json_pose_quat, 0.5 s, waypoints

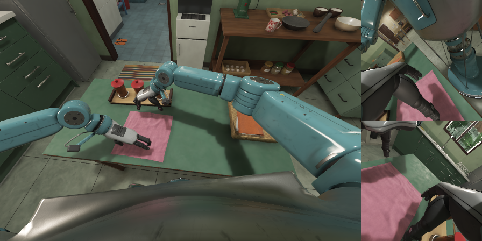R 500 109 872, 0 0 -100, 20 98 0, 96, tips 15 -9 124, 21 102 125, 4 102 126. L 316 167 872, 1 0 -100, 19 98 0, 96, tips 15 9 124, 21 -102 125, 4 -102 125. Base. Camera 135 -5 1348, 51 -5 -86, -10 -100 0
{"right": {"position": [0.500, 0.109, 0.872], "rotation": [0.002, 0.100, 0.995, -0.001], "gripper": 0.096, "thumb": [0.015, -0.009, 0.124], "index": [0.021, 0.102, 0.125], "middle": [0.004, 0.102, 0.126]}, "left": {"position": [0.316, 0.167, 0.872], "rotation": [0.003, 0.097, 0.995, 0.000], "gripper": 0.096, "thumb": [0.015, 0.009, 0.124], "index": [0.021, -0.102, 0.125], "middle": [0.004, -0.102, 0.125]}, "base": [0.000, 0.000, 0.000]}

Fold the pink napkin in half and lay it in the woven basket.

{"right": {"position": [0.500, 0.108, 0.872], "rotation": [0.002, 0.100, 0.995, 0.000], "thumb": [0.015, -0.008, 0.124], "index": [0.021, 0.102, 0.126], "middle": [0.004, 0.103, 0.126]}, "left": {"position": [0.316, 0.166, 0.873], "rotation": [0.003, 0.098, 0.995, 0.001], "gripper": 0.095, "thumb": [0.015, 0.008, 0.125], "index": [0.021, -0.102, 0.126]}, "base": [0.003, 0.013, 0.000]}
